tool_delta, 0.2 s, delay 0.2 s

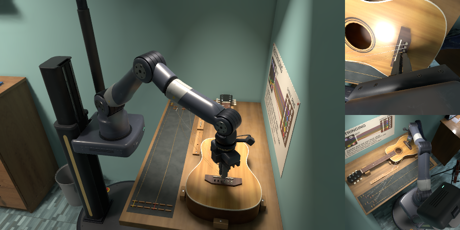R 153 688 677, 1 100 1, 41 0 -91, 5. Base. Camera 816, -2 54 84, 100 4 0

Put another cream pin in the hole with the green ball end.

R501500508501499499495 B500500500
